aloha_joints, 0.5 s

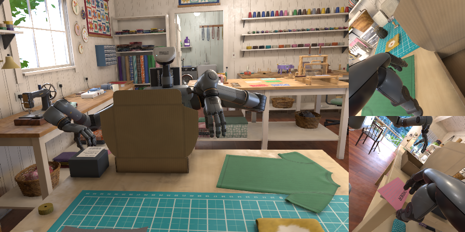R joints -32 54 57 120 127 -96 -57, 316 -424 36, 15 29 -94, 37 87 33, 51, tips 17 13 124, 27 80 125, 6 80 125, -16 80 121. L joints 66 64 -40 127 64 -97 68, 544 127 141, 0 0 -100, -100 0 0, 96, tips 17 13 122, 29 -106 123, 6 -107 125, -18 -107 121. Torso joints 537. Base. Camera 1577 -135 470, -96 11 -24, 12 99 -4
[1.148, 1.118, -0.695, 2.214, 1.123, -1.692, 1.194, 1.00, 0.017, 0.013, 0.122, 0.029, -0.106, 0.123, 0.006, -0.107, 0.125, -0.018, -0.107, 0.121, -0.556, 0.938, 0.997, 2.099, 2.215, -1.680, -1.000, 0.53, 0.017, 0.013, 0.124, 0.027, 0.080, 0.125, 0.006, 0.080, 0.125, -0.016, 0.080, 0.121, 0.537, 0.000, 0.000, 0.000]

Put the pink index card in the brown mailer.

[1.148, 1.118, -0.696, 2.214, 1.122, -1.692, 1.194, 1.00, 0.017, 0.013, 0.122, 0.029, -0.106, 0.123, 0.006, -0.107, 0.125, -0.018, -0.107, 0.121, -0.519, 0.791, 1.009, 1.931, 2.356, -1.730, -1.096, 0.35, 0.017, 0.018, 0.124, 0.026, 0.076, 0.125, 0.006, 0.076, 0.125, -0.016, 0.077, 0.121, 0.537, 0.000, 0.000, 0.000]
